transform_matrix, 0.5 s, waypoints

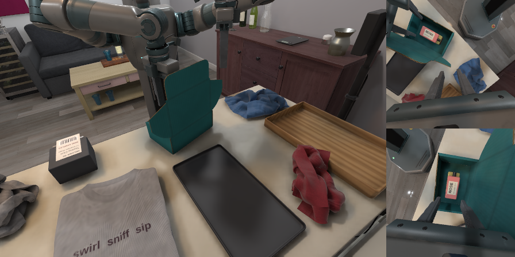R 646 -2 147, 0 0 -100, 86 51 0, 64. L 612 219 257, 0 0 -100, -92 39 0, 40. Base. Camera 1243 -39 504, -77 15 -62, 25 96 -7
right matrix: -0.509 0.861 0.003 0.646 0.861 0.509 0.002 -0.002 0.000 0.004 -1.000 0.147; gripper: 0.064
left matrix: -0.392 -0.920 -0.002 0.612 -0.920 0.392 -0.003 0.219 0.004 0.001 -1.000 0.257; gripper: 0.040
base: 0.000 0.000 0.000

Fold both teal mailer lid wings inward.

right matrix: -0.509 0.861 0.002 0.693 0.861 0.509 0.000 -0.090 -0.001 0.001 -1.000 0.229
left matrix: 0.142 -0.990 0.001 0.618 -0.990 -0.142 0.002 0.201 -0.002 -0.002 -1.000 0.246
